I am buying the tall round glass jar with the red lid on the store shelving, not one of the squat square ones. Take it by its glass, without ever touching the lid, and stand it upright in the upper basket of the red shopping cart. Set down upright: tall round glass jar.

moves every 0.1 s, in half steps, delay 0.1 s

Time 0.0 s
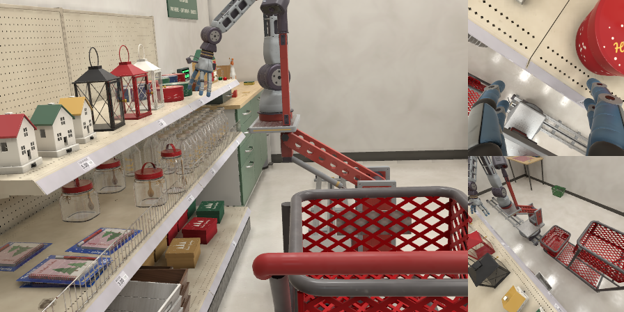C513 R455557823470595499460488591126t518426647i518574647m482574647r482426647e547443850

hold
B500498503
B500492512
B500483525
B500475539
B499467550
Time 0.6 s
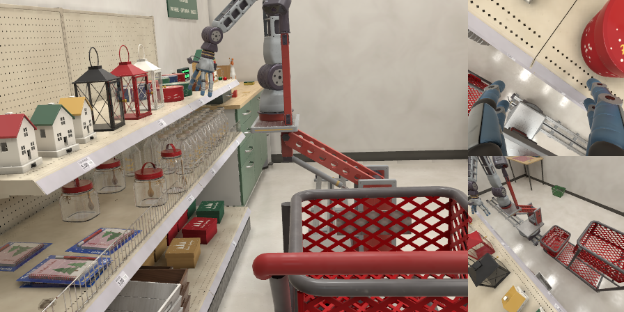C513 R457557819470595497454488588126t518426647i518574647m482574647r482426647e547443852

B497460560
B495454568
B493450574
B490448578
B486447580
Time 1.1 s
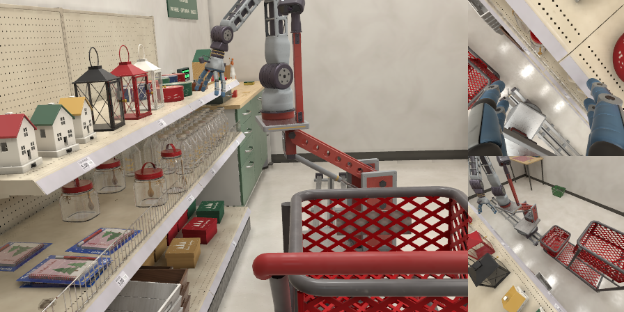C513 R470557809471595491436488576126t518426647i518574647m482574647r482426647e550443859

B483448580
B481451578
B480455573
B479461566
B480468557
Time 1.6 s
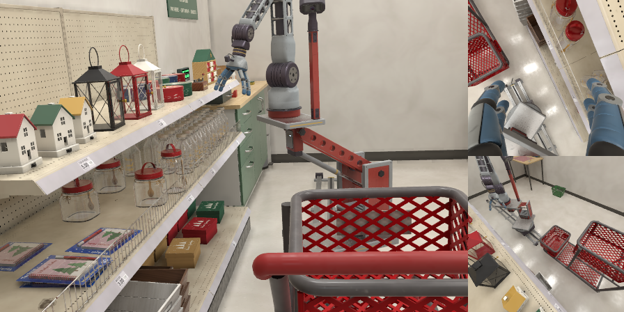C513 R498557799475595483417488554126t518426647i518574647m482574647r482426647e560443872

B484475546
B487482535
B491489522
B496495510
hold
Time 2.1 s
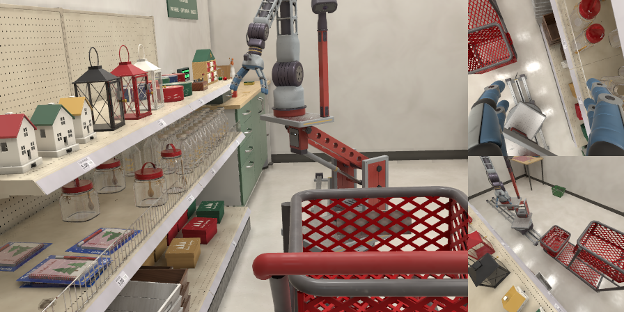C513 R511556797477595480411488544126t518426647i518574647m482574647r482426647e564443876

hold
hold
hold
hold
R498504500
R496516498e494516500
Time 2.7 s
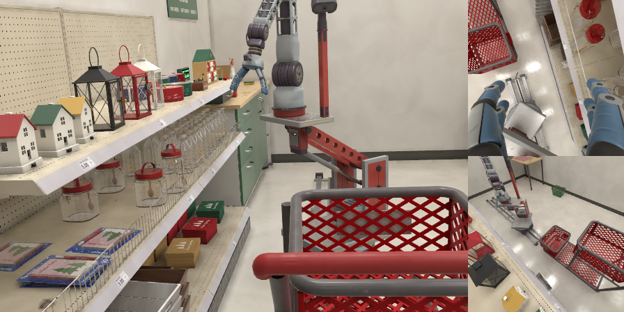C513 R511557797477595480411488544126t518426647i518574647m482574647r482426647e564443876

R496534498e488534502
R496548498e486546504
R500552500e486546502
R500552500e486544504
R502544502e490544508
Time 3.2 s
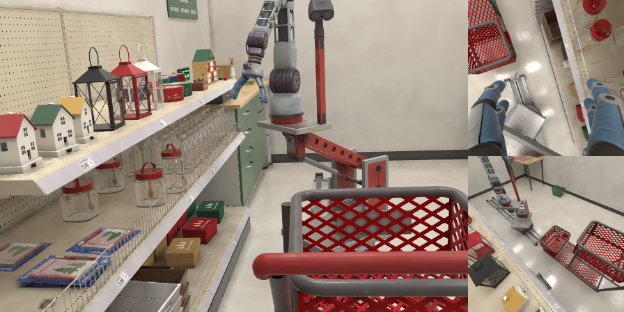C513 R510567796477595480411488544126t518426647i518574647m482574647r482426647e561451876

R504540502e492544512
R504534502e494546514
R504524502e496540518
hold
hold
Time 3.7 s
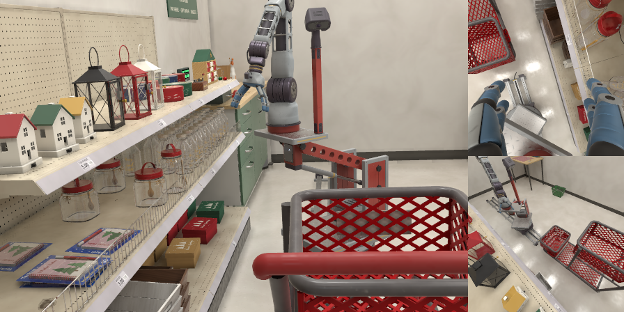C513 R511576797477595480411488544126t518426647i518574647m482574647r482426647e559463880

hold
R500502500
hold
R496504496498502500500
R488508488492508500500
R480516478488514500500
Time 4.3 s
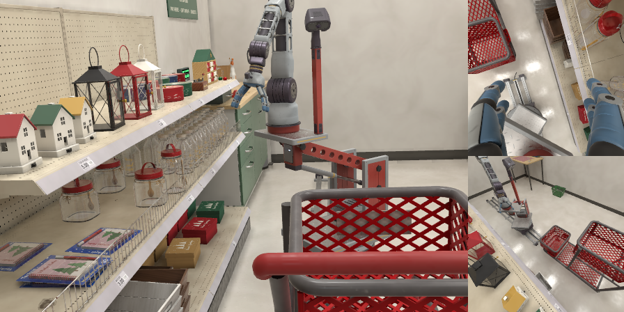C513 R511576796477595479412489545126t518426647i518574647m482574647r482426647e559463879

R471522469482518498500
R465526463478522498500
R461530461474524498500
R459532459474526498500
R457534461474526496500
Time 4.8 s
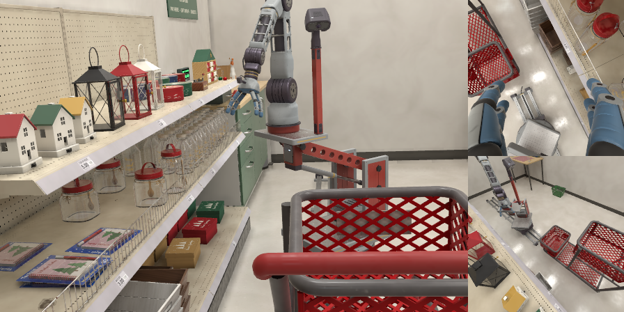C513 R502582787474591467422500562126t518426647i518574647m482574647r482426647e553462867

R457534463472526495500
R457536465472526495500
R455538467474528496500
R451542469474528498500
R449544471474528502500
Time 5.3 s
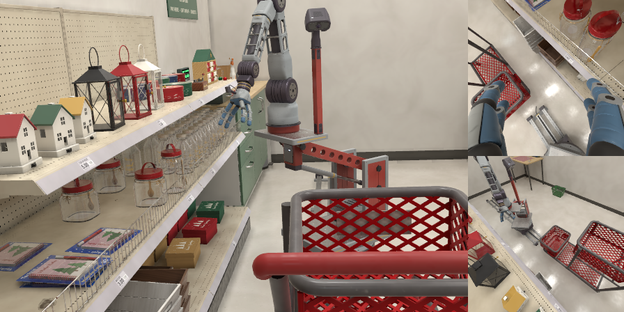C513 R492590778469584455437517576126t518426647i518574647m482574647r482426647e545464854

R446548477478530506500
R442548481482530512500
R442546485488530518500
R444542489494530524500
R446536493497528528500
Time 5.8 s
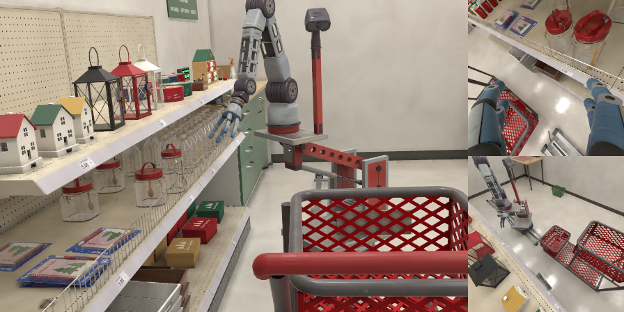C513 R477602772452572451456529585126t518426647i518574647m482574647r482426647e530471834

R450530495501526530500
R454524497505524530500
R458520499507524530500
R460516501509524530500
R462514501509524530500
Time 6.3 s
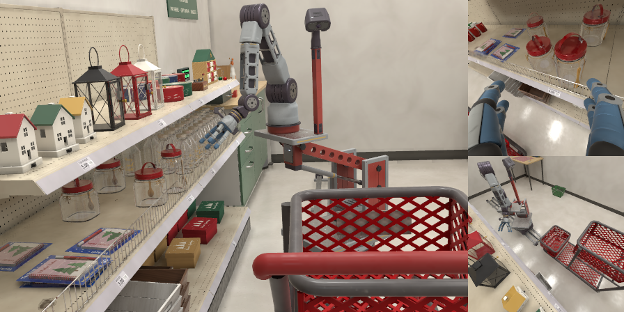C513 R462609772424556468473517595126t518426647i518574647m482574647r482426647e523484811

R466512503511524528500
R470510505512522526500
R474508508512520522500
R480508508510516518500
R486506506508512514500
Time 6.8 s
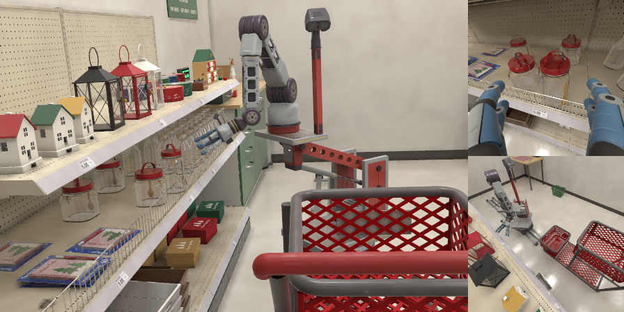C513 R454612774410541487488504599126t518426647i518574647m482574647r482426647e521494800

R490504502504508510500
hold
hold
hold
hold
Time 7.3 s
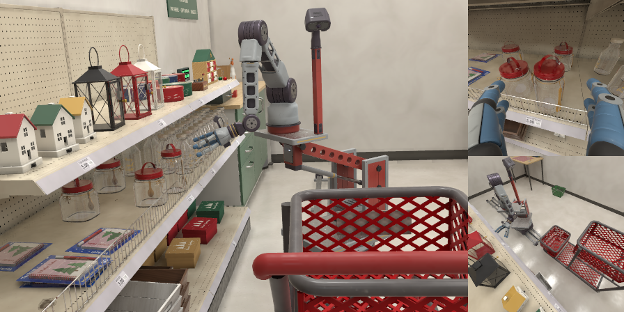C513 R452612775406534495494500600126t518426647i518574647m482574647r482426647e520499796

hold
hold
R498500498
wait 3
R484512502500500496500
R466526503500500490500
R446540505502500484500
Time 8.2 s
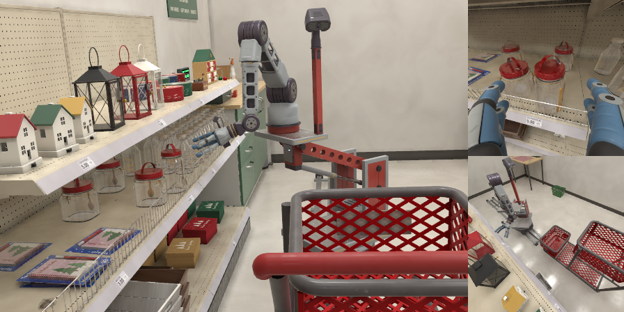C513 R449614775407536495494500600126t518426647i518574647m482574647r482426647e517500796

R438546505502500482500
R434550505502500482500
R436546503500500484500
R440542501500500486500
R446534497500498490500t500502500i500499500m500499500r500501500
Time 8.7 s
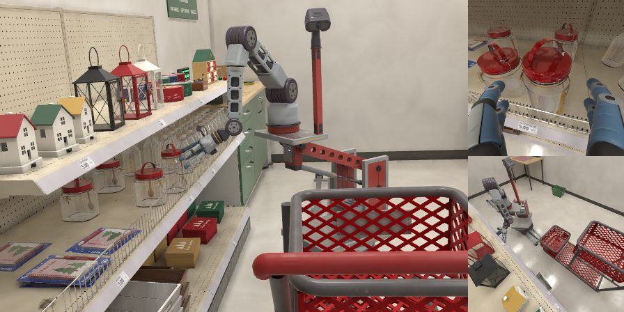C513 R434626776413549496495500600126t518426647i518574647m482574647r482426647e503505800

R458528497500498494500t500505500i500495500m500495500r500505500
R468520497t500508500i500492500m500492500r500508500
R482510500t500510500i500490500m500490500r500510500
Rt500510500i500490500m500490500r500510500
Rt500507500i500490500m500490500r500510500
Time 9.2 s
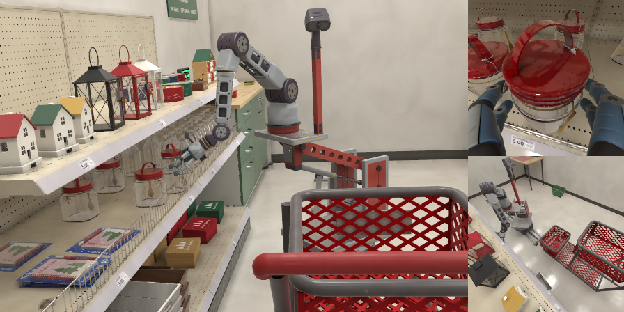C513 R425631776415552495494500600114t518435647i518565647m482565647r482435647e498509800

Rt500505500i500490500m500490500r500510500
Rt500505500i500489500m500489500r500511500
Rt500502501i500491501m500492501r500508501
Rt500518502i500470499m500471499r500528499
Rt500533500i500451493m500452493r500547493
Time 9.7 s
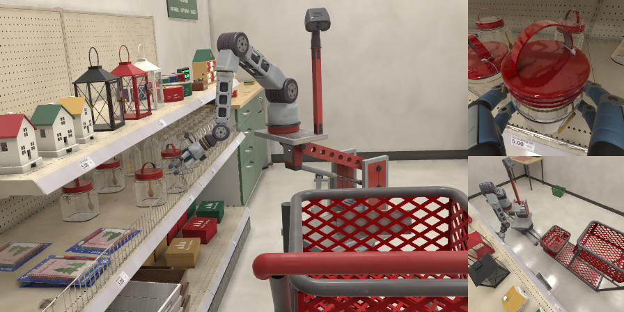C513 R425631776415552495494500600100t518440647i518556647m482555647r482446647e498509800

Rt500537498i500446490m500447490r500552490
Ri500445490
Ri500445489m500447490r500550490
Rt500534498
R498496500
R498478500500500506500
R498458500500500510500
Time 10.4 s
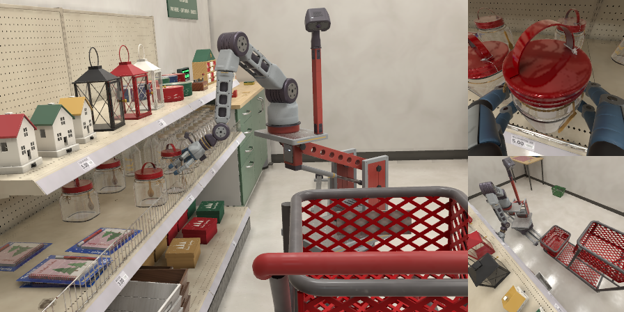C513 R425631776415553495494499600097t518443647i518556647m482554647r482448647e498508801

R504442498502500516500
R508436498504500522500
R518436496506500524500
R520438496504500524500t500540495i500440485m500445485r500554485
R524442494504500520500
